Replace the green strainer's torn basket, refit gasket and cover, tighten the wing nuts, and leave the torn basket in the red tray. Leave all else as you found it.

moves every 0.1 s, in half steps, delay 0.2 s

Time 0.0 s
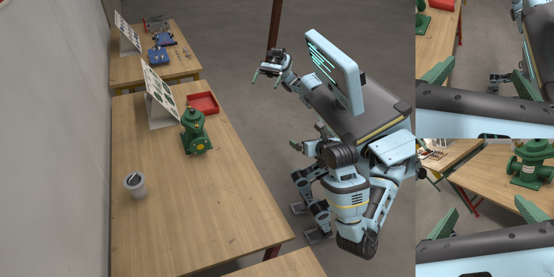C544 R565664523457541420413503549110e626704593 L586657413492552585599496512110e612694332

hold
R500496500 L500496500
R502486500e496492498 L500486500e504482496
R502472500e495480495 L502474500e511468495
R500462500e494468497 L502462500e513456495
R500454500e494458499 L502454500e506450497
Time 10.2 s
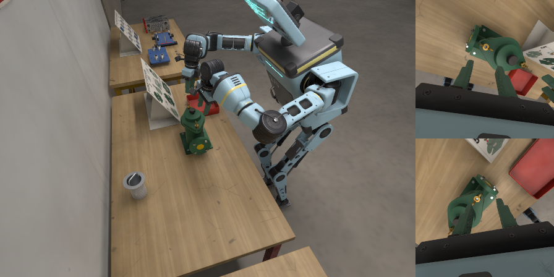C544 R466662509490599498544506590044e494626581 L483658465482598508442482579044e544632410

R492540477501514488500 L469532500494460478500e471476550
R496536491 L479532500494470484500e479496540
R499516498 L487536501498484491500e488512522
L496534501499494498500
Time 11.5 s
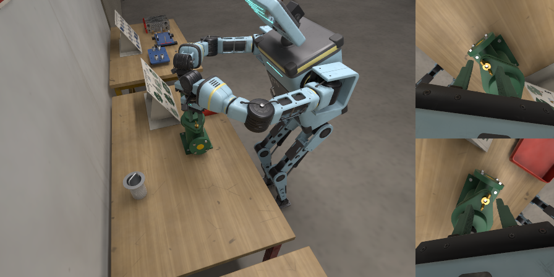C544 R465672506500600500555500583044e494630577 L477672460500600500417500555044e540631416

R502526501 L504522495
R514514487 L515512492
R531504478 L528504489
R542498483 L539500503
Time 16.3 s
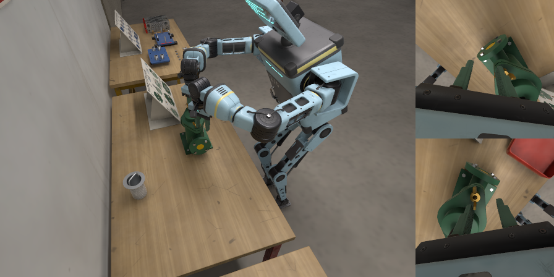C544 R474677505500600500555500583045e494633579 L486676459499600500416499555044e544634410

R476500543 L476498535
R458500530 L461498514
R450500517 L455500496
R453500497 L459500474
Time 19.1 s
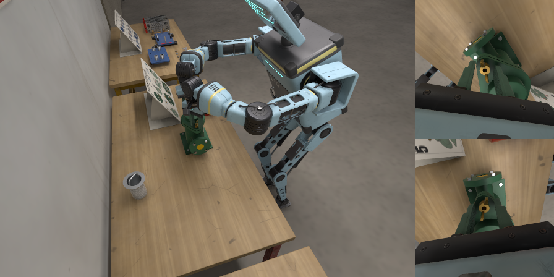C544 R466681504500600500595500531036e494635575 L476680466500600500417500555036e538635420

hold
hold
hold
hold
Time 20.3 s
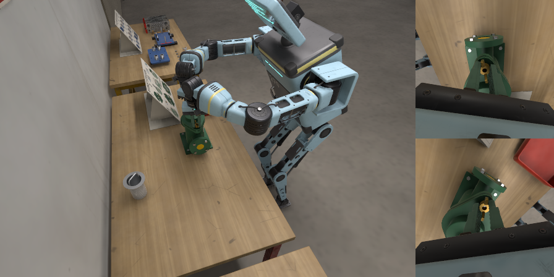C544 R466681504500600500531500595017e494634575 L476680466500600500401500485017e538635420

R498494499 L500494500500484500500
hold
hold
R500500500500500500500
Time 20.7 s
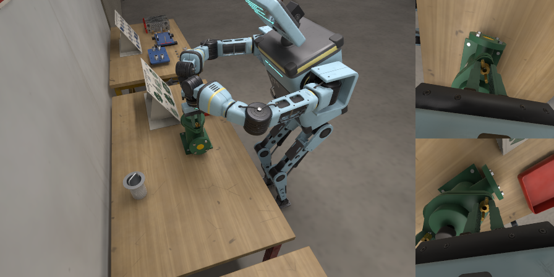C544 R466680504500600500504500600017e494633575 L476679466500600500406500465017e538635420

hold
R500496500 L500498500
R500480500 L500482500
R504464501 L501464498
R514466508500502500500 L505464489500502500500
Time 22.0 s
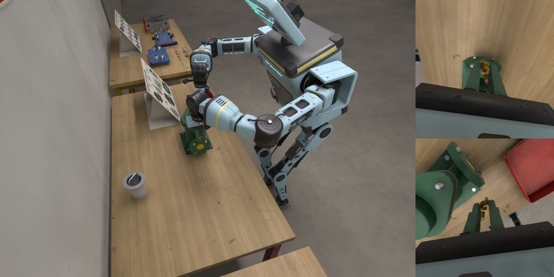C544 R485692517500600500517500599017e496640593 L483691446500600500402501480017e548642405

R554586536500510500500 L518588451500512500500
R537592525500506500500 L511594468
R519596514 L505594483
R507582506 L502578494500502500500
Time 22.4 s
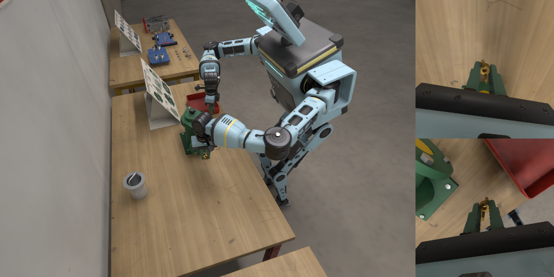C544 R497710525500600500524500597017e499650601 L486710435500600500401500488017e555651400

R501562502 L500554500e500518508
R498540499 L499534502e498508506
R500522500 L500520500
R500510500 L502510501
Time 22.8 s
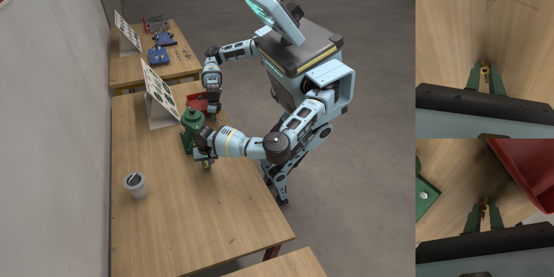C544 R497724526500600500524500597017e501657601 L486723434500600500401500489017e555656402

hold
hold
R500504500501500498519 L500504500500500500519
R500500500 L500502500
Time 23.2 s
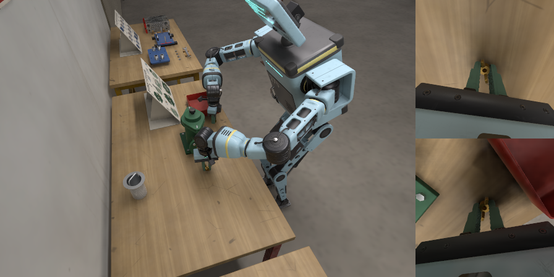C544 R497725526500600500524500597017e501658601 L486724434500600500401500489017e555656402

R500496500 L501498498
R500490500 L501488498
R500470500e496482501 L500468500
R498448499500500500540e491468502 L499446502500500500519
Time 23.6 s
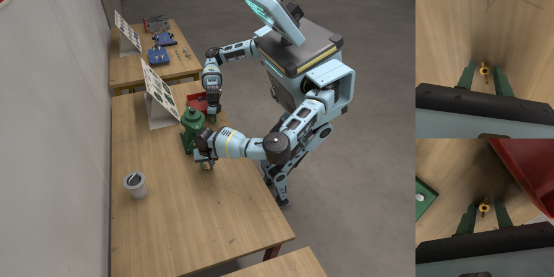C544 R498724526500600500524500597036e501657601 L486723434500600500401500489036e555656401

R496422501500498500540 L498424508498508501500
R489406503500490500540 L496412513495518505500
R473410509500474500540 L493416525491532510500
R454424514502458501500 L492428535489546511500
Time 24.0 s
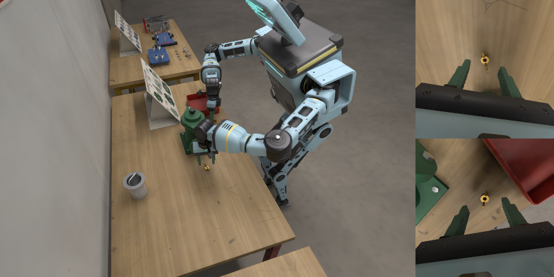C544 R496708526500600500521500598079e499649603 L486708436497600498400497495055e555649400

R441432519502448499500 L489432540486556515500
R434434521501442498500 L488430542485558517500
R434434521501438498500 L488428544485558517500
R434432521500438500500 L487428546486558515500
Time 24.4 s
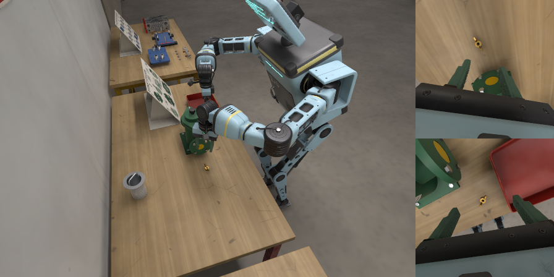C544 R484693530500600500484500599104e499640605 L484692444484598491407488534055e553641400

R433432519500440500500 L487428546485558517500
R434436519500440500500 L489428547485558517500e492456508
R444444515500446500500 L488428549485558517500
R454454514500456500500 L488432551485558517500
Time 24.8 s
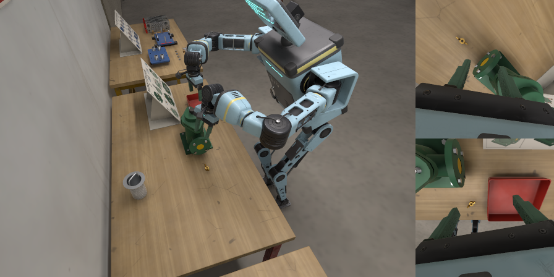C544 R470678534500600500442500581104e498633605 L482676454468594490433484572055e550633402

R468468512502470501500 L489442555485558517500
R478478506500480500500 L488452559485558517500
R489490503500490500500 L488468565486558515500
L487482569487556515500
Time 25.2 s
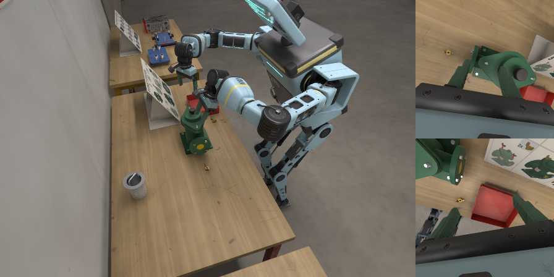C544 R462670536501600500423500564104e498629603 L479663466453588497472489595055e548626405

L490496566488550513500
L493504556490540512500
L494506544493530509500e490498514
L496504528494520507500
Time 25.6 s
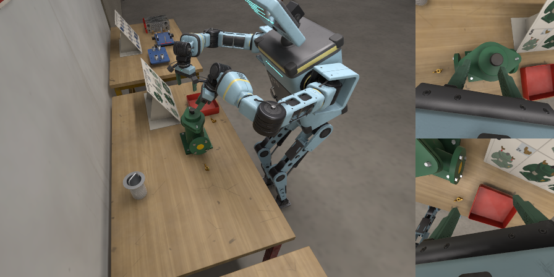C544 R462670536500600500423500563104e498629603 L477661480445583508510497599055e545626409

L498502514
hold
hold
hold
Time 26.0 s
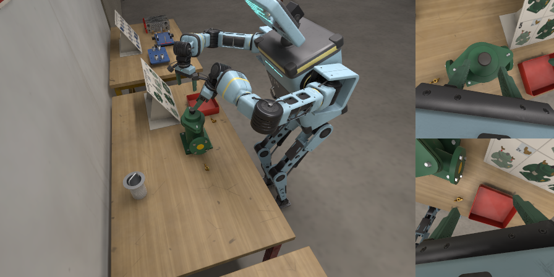C544 R462670536500600500423500563104e498629603 L476662484444582510519500598055e544625411

hold
L489516501500500500495
L477534502
L470544504
L469544506
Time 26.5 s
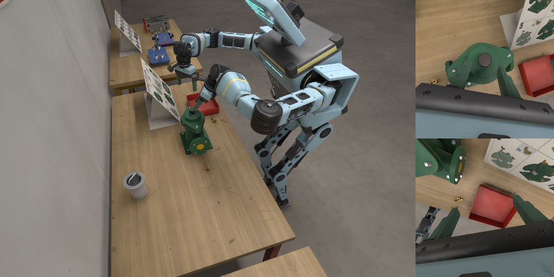C544 R462670536500600500423500563104e498629603 L474666484444582510519500598050e543627412

L478534506
L489520503
L496508501
hold
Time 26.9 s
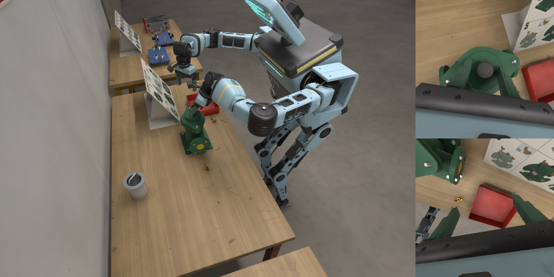C544 R462670536500600500423500563104e498629603 L469673485444582510519500598050e541632415

hold
L500500500500500500460
L500500500500500500460
L500500500500500500460
L499500502500500500466
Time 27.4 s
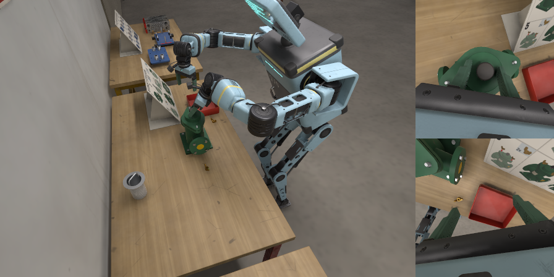C544 R462670536500600500423500563104e498629603 L469673485444582510519500598034e541632415

hold
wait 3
L500480500
L500462500
L498442501
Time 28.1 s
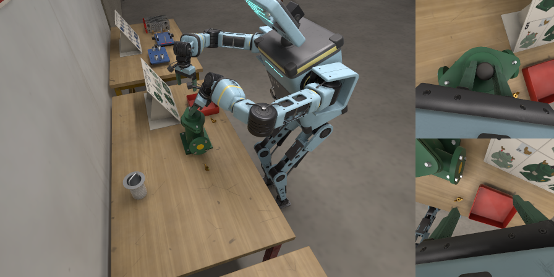C544 R462670536500600500423500563104e498629603 L469673485445583510519500598031e541632415

L502434499501500502500
L506434493
R501500496 L509444482
R504502478 L521464462e524478467
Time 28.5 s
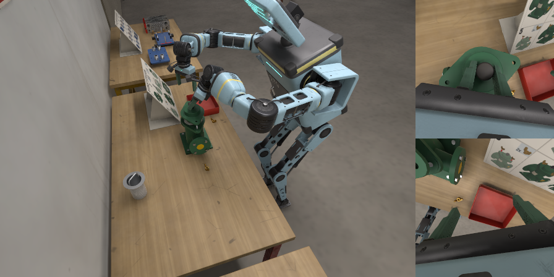C544 R462670536500600500423500563104e498629603 L469661485444582511519500598031e541626415

R510502457 L533482441e537488448
R515502430 L541494426e549502435
R518502412 L542498423e553508436
R519502403 L542498424e559506436
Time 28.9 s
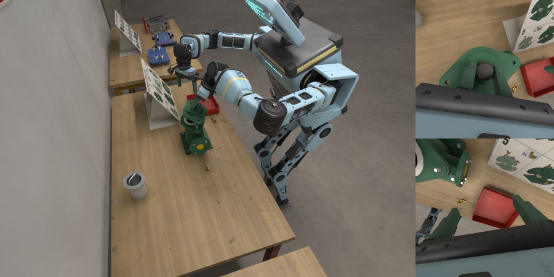C544 R463670527500600500423500563104e496629596 L475657474444582511519500598031e549624404

R519504403 L543500427e562506441
R519502403 L544498425e565504445
R519502403 L542498424e568506448
R519504403 L542500424e572508451
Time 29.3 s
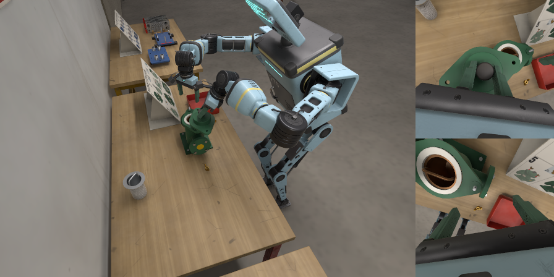C544 R467671506501600500423500563104e494628577 L484658457444582511519500598031e562626391

R517502409 L542500424500500500500e572508458
R515502431499500502500 L544500425e575508461
R510502455 L543498429e576508465
R504500478 L535496443e560504477
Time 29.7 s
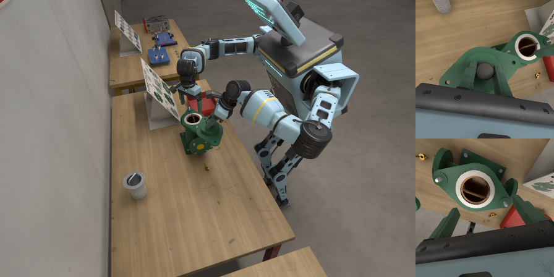C544 R471672487501600500423500563104e496627559 L493659440444582511519500598031e578628381

R502498494 L524496459e546502484
L512498478e525498492
hold
hold
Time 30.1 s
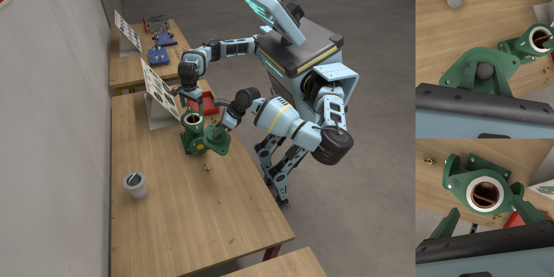C544 R471672484500600500423500563104e497627556 L498660430444582511519500598031e589629378

hold
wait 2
L504492501
R502498501
hold
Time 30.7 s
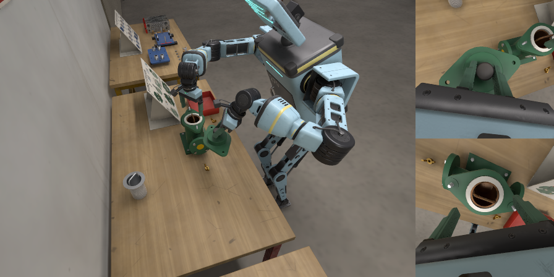C544 R471672484500600500423500563104e497627556 L498660430444582511519500598031e589629378

L502492501
hold
hold
R501520502
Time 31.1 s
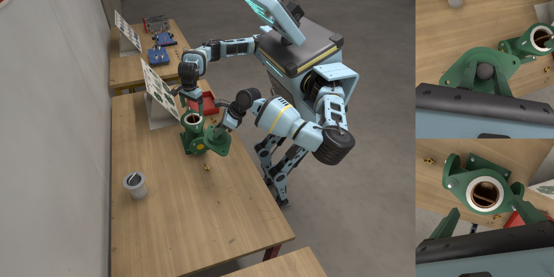C544 R471672484500600500423500563104e497627556 L498659430444582511519500598031e589629378

R503542503
R501556502
R499554502
R500542500
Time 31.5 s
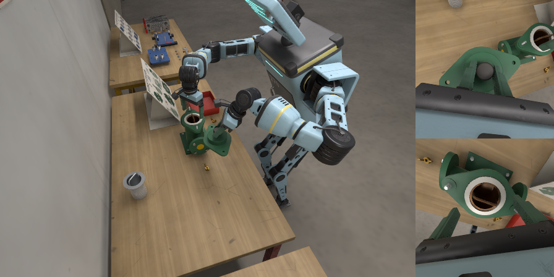C544 R471679485500600500423500563104e497631557 L498659431444582511519500598031e589629378

R502524501
R502510501
hold
hold
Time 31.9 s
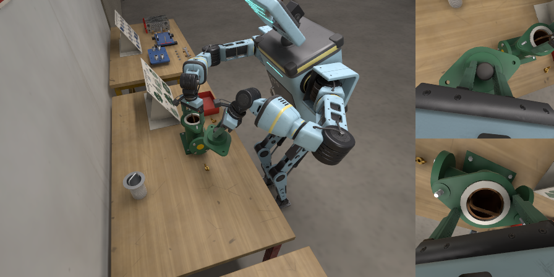C544 R471685485500600500423500564104e497634557 L498659431444582511519500598031e589628378

R501504502502498501460
R501504502502498501460
R499504504502500501460
R500504500502500501490
R500504500501500502490
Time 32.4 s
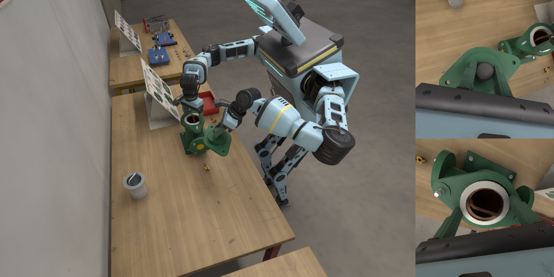C544 R471685485501600500422501563092e497634557 L499659430444582511519500598031e589629378

R499504502501500502490
hold
hold
hold
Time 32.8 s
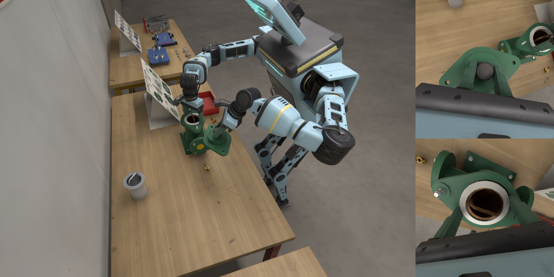C544 R471685485500600500422500563091e497634557 L499659431444582511519500598031e589629378

hold
R499480502
R501452502
R504418499500500500500
R514406502500498500500
R544432512500492500500
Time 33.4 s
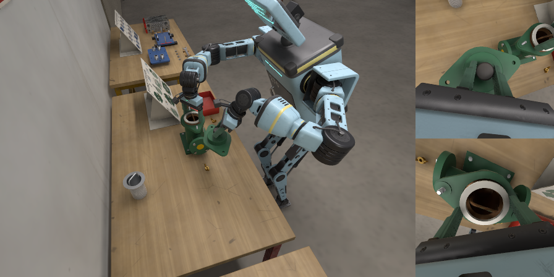C544 R471678485500600501422499563091e497629557 L498659430444582511519500598031e589629378

R575476523500484500500
R586522526501482498500
R586552526501482498500
R577574521501480498500
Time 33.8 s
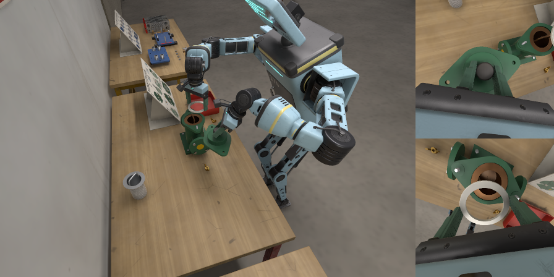C544 R483667488499600500417499556091e496627564 L498659430444582511519500598031e589629378

R566586518501478498500e496542522
R552596515501480498500
R542600512500482500500
R537602510500480500500
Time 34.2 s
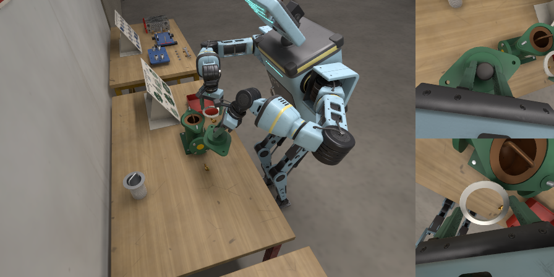C544 R498684492500600501410499543091e495636569 L498659430444582511519500598031e589629378

R535602510500480500500
R531602509498482499500
R526598509498486499500
R517582507500492500500
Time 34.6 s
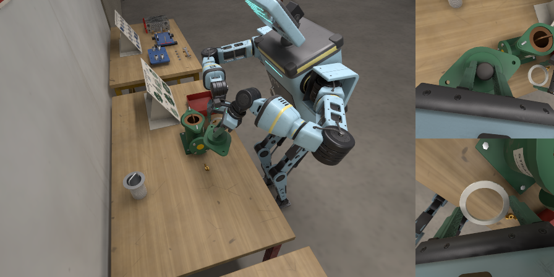C544 R506707494500600501405500530091e496648570 L498659431444582511519500598031e589629378

R508560502500496500500
R502538501
R502522501
R502508501
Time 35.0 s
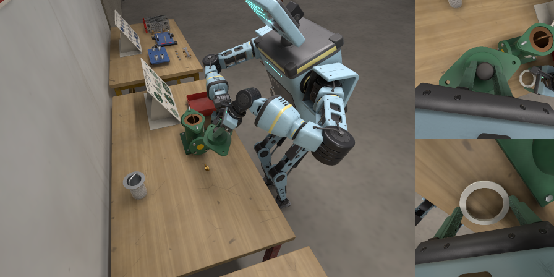C544 R509723495500600500403500525091e498656570 L498659431444582511519500598031e589629378

R499504502
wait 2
R499502502499500502513
R499500502
R499496502
R499490502
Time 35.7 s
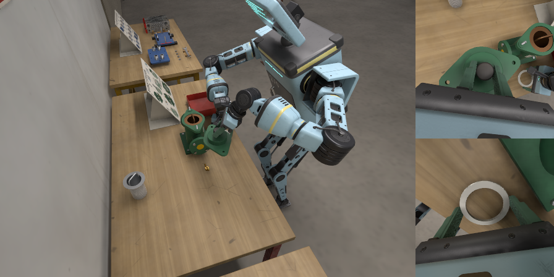C544 R509724495500600500403500524091e498657570 L498659431444582511519500598031e589629378

R500472500
R500450500
R498424499499498502500
R492408500496496505460e488444505
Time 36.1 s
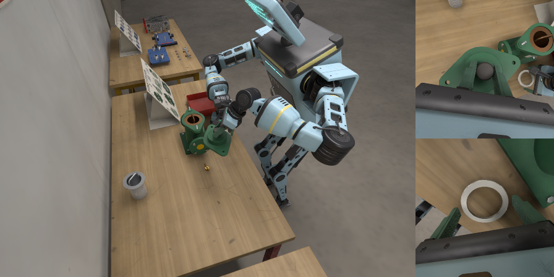C544 R509718495500600500403500524104e497654571 L498659431444582511519500598031e589629378

R480404497490488512460
R468408495486480519460
R455414496480472526464
R446414493474468532500 L502494501
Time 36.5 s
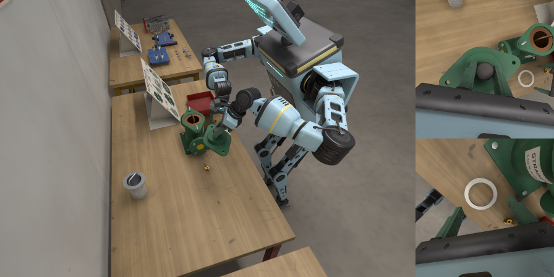C544 R505698495491599493402492516072e495642574 L498659430444582511519500598031e589629378

R442414492471466536500
R443416490471464536500
R438430491474464534500
R434448492474464534500
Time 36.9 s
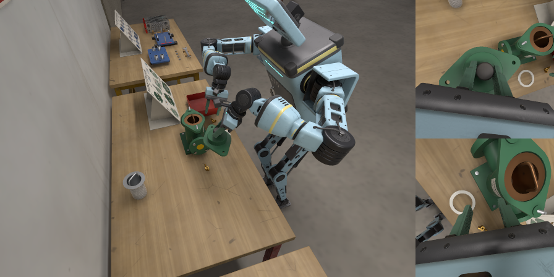C544 R492680493472590468405468495050e494634586 L498659430444582511519500598031e589629378

R438470493477470531500
R445488495481476524500
R460500495485482517500
R472504496490488512500e505508520
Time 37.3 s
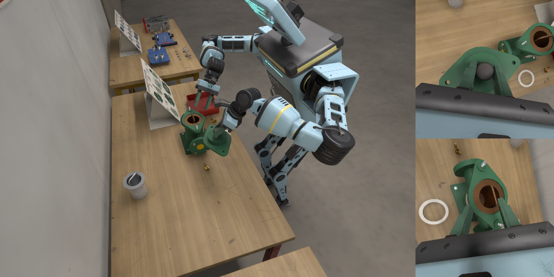C544 R479672491463576446418446482050e496635597 L498659431444582511519500598031e589629378

R487504501
R498500501
hold
hold
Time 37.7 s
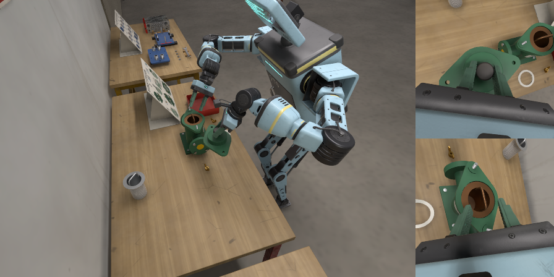C544 R475673491462571441422441480050e497637600 L498659430444582511519500598031e589629378

R495512488500500500480
R487526478
R485534473
R485532473
R489524480
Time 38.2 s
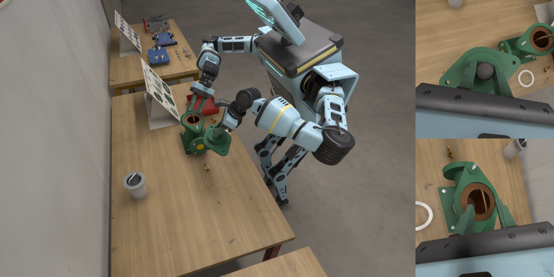C544 R473677487462571441422441480030e496639596 L498659430444582511519500598031e589629378

R493514488
hold
hold
R500498500499500502470
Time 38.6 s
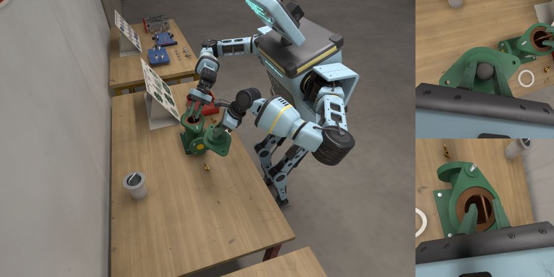C544 R471681483462571441422441480030e496641592 L498659430444582511519500598031e589629378

R500500500
hold
hold
hold
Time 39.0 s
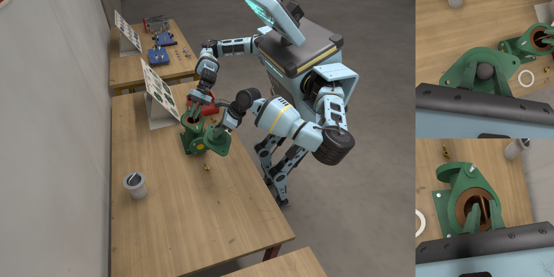C544 R471681483461571441422441480006e496642592 L498659430444582511519500598031e589629378

hold
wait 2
R502474501
R502448501
R500418500
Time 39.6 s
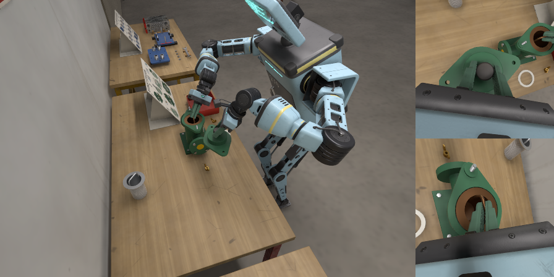C544 R471680483461571441422441480005e496641592 L498660430444582511519500598031e589629378

R501402502e498442501
R502392501e499436498
R502392501e501442496
R501394502e504444495
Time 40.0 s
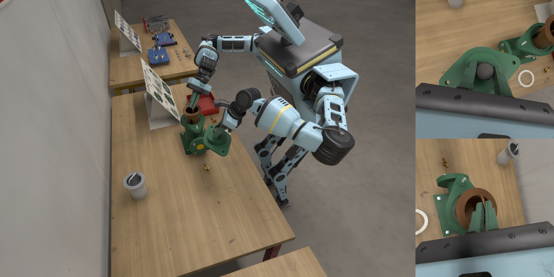C544 R471660483461571441422441480005e495629592 L498660430444582511519500598031e589629378

R499400510498504499500
R498446543498514499500
R497494576500526500500
R496526596500530500500
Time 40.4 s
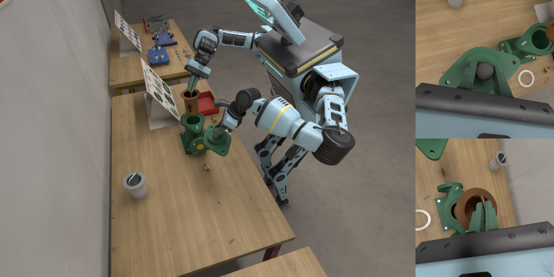C544 R471641487459571443421441483005e496620594 L498660430444582511519500598031e589629378

R497534601500530500500
R498528605500530500500e526512578
R499514608500530500500e532504578
R500502612500530500500e539498577
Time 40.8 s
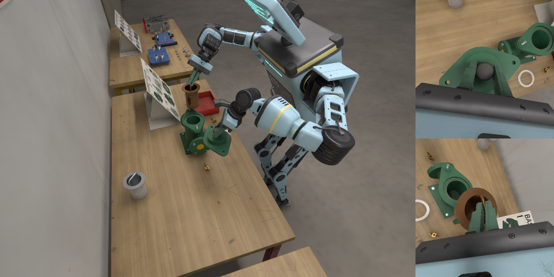C544 R470648509447571453419441502005e501623610 L498659431444582511519500598031e589629378

R500498612500530500500
R500500612500530500500
R498500612500530500500
R498506612500530500500
